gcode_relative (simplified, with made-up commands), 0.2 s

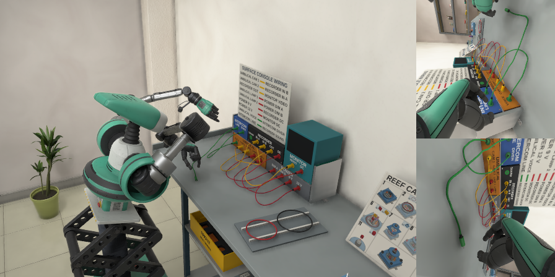R 395 -20 74, -4 -74 -67, 99 -12 7, 13, tips 14 27 125, 15 66 125, 7 44 74, -10 40 66, -21 39 60. L 656 243 174, 73 -9 -68, 12 99 0, 13, tips 15 -27 124, 15 -67 126, 6 -44 74, -10 -41 66, -21 -39 60. Base. Camera -250 -1397 948, 42 80 -43, 89 -46 0

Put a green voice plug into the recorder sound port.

T1 G91 G1 X0.0 Y0.1 Z-0.7 A-0.1 B0.0 C-0.5 S10.0
T1 M100 (thumb) 0.9 3.1 0.0
T1 M100 (index) 0.9 -2.7 0.0
T2 G91 G1 X0.2 Y-0.3 Z-0.5 A0.0 B0.0 C0.0 S12.8
